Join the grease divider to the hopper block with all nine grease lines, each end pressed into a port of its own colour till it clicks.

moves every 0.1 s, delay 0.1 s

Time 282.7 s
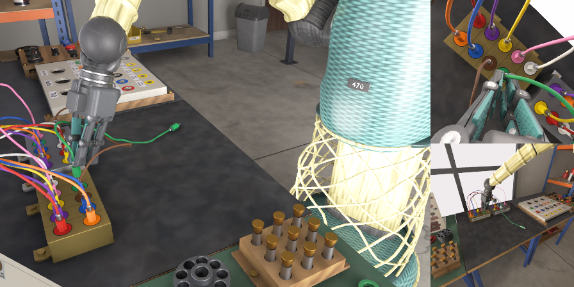C531 R433604413477593471420499560008e483482522

R499508500500500498500
R499509500
R500506500
R501505500
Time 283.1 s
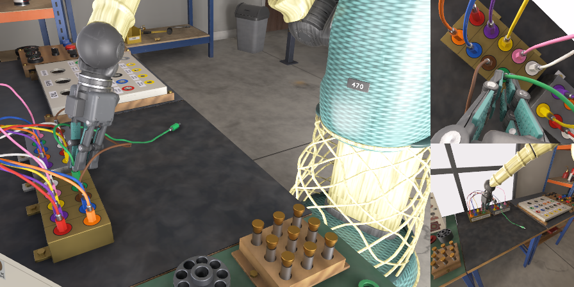C531 R432607413479593471420501560008e481484521

R501505500
R500504500
hold
hold
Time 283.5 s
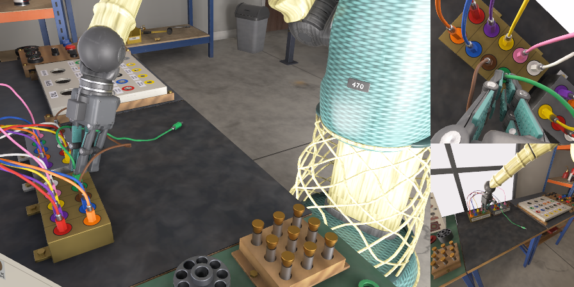C531 R432609413479593471420501560008e481484521

R500504500
R500507500
R500509500
R500510500
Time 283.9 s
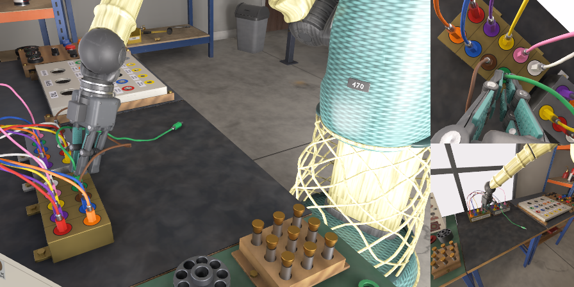C531 R432610413478593470420501560008e481484520

R500510500
R500510500
R500511500
hold
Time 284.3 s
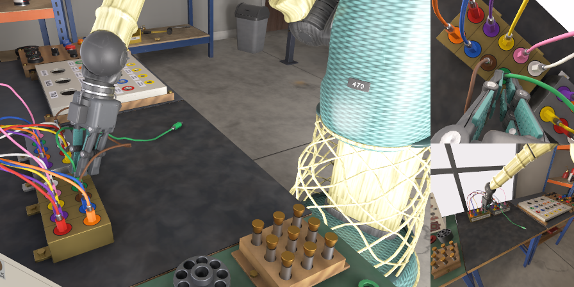C531 R432611413477592469420500561008e481484519

R500512501
R500511500
R500511500
R500512500
